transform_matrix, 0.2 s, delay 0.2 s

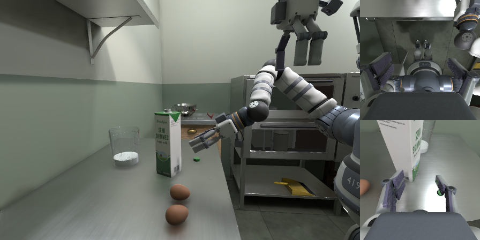R 496 -159 111, 86 -14 -50, -12 -99 8, 74. L 278 40 346, 0 0 -100, 0 -100 0, 120. Camera 479 507 309, 12 -98 -17, -99 -12 -1
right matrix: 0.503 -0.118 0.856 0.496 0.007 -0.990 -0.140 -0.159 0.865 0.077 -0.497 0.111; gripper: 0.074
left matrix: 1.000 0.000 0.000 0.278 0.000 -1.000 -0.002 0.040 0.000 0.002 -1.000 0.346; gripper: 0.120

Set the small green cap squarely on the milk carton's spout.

right matrix: 0.647 0.139 0.750 0.487 0.144 -0.988 0.059 -0.202 0.749 0.070 -0.659 0.094; gripper: 0.064
left matrix: 1.000 0.000 0.002 0.278 0.000 -1.000 -0.001 0.040 0.002 0.001 -1.000 0.346
